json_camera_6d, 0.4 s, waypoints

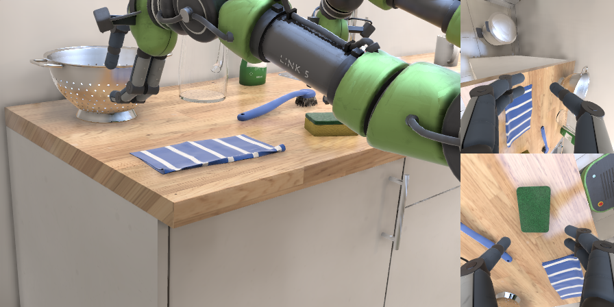R 176 -127 1156, -8 93 37, 27 38 -89, 87, tips 0 -52 146, 12 51 147, -12 52 147. L -155 -107 839, -51 54 67, -37 -84 39, 40, tips 0 29 145, 12 -28 146, -12 -27 146. Camera 332, 4 -95 -32
{"right": {"position": [0.176, -0.127, 1.156], "rotation": [0.959, -0.025, 0.281, 0.269, 0.378, -0.886], "gripper": 0.087, "thumb": [0.000, -0.052, 0.146], "index": [0.012, 0.051, 0.147], "middle": [-0.012, 0.052, 0.147]}, "left": {"position": [-0.155, -0.107, 0.839], "rotation": [-0.774, 0.045, -0.632, -0.370, -0.842, 0.393], "gripper": 0.040, "thumb": [0.000, 0.029, 0.145], "index": [0.012, -0.028, 0.146], "middle": [-0.012, -0.027, 0.146]}}

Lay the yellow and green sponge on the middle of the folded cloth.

{"right": {"position": [0.195, -0.122, 1.174], "rotation": [0.968, -0.036, 0.249, 0.247, 0.320, -0.914], "gripper": 0.087, "thumb": [0.000, -0.052, 0.146], "index": [0.012, 0.051, 0.147], "middle": [-0.012, 0.051, 0.147]}, "left": {"position": [-0.162, -0.112, 0.831], "rotation": [-0.768, 0.049, -0.639, -0.372, -0.846, 0.383], "gripper": 0.039, "thumb": [0.000, 0.029, 0.145], "index": [0.012, -0.028, 0.146], "middle": [-0.012, -0.027, 0.146]}}
